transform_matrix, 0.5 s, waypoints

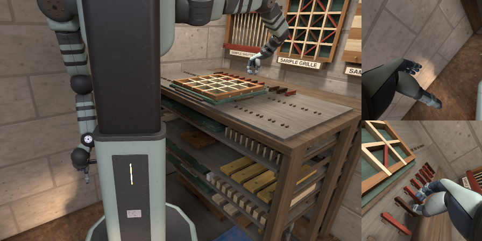R 444 -596 908, -1 2 -100, 88 47 0, 16, tips 12 25 105, 20 54 105, 6 53 106, -8 34 55. L 155 257 490, 7 3 -100, -90 -42 -8, 81, tips 13 10 103, 18 -89 104, 3 -89 105, -11 -90 102. Base. Camera -739 -89 1150, 91 -9 -40, -9 -100 3
right matrix: -0.467 0.884 -0.005 0.444 0.884 0.467 0.015 -0.596 0.016 0.002 -1.000 0.908; gripper: 0.016; thumb: 0.012 0.025 0.105; index: 0.020 0.054 0.105; middle: 0.006 0.053 0.106; ring: -0.008 0.034 0.055
left matrix: 0.421 -0.905 0.067 0.155 -0.907 -0.420 0.034 0.257 -0.003 -0.075 -0.997 0.490; gripper: 0.081; thumb: 0.013 0.010 0.103; index: 0.018 -0.089 0.104; middle: 0.003 -0.089 0.105; ring: -0.011 -0.090 0.102
base: 0.000 0.000 0.000

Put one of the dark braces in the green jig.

right matrix: -0.505 0.863 -0.012 0.445 0.863 0.505 0.009 -0.604 0.014 -0.006 -1.000 0.892; gripper: 0.017; thumb: 0.012 0.024 0.104; ring: -0.008 0.034 0.056
left matrix: 0.421 -0.905 0.067 0.155 -0.907 -0.420 0.034 0.257 -0.003 -0.075 -0.997 0.491
